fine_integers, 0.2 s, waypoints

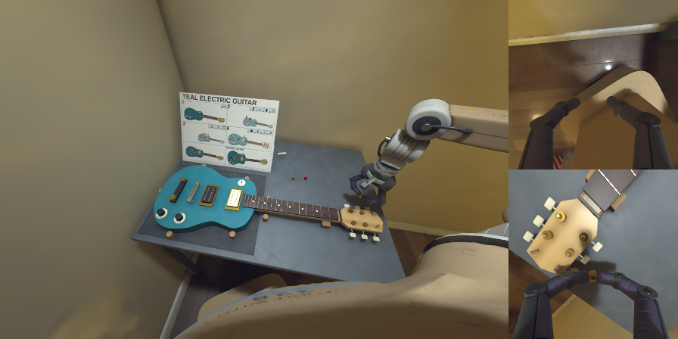R 267 -487 836, 0 0 -100, 98 17 0, 8, tips 0 -13 130, 0 12 130. L 50 330 431, 0 0 -100, 84 -54 0, 40, tips 0 28 146, 0 -28 147. Base. Head -20 49. Camera 94 -28 1347, 62 -23 -75, -34 -94 0
26724,-48708,83601,20154,24020,-10,829,0,-1330,12951,0,1159,12997,5011,33039,43063,27566,15039,14,3978,0,2845,14601,0,-2793,14652,0,0,0,-3508,8489

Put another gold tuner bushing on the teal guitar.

22539,-49802,84022,20203,24083,-64,0,0,-906,12753,0,453,12665,5013,33037,43060,27558,15033,6,3998,0,2836,14596,0,-2835,14633,-13,1,-1,-3508,8489
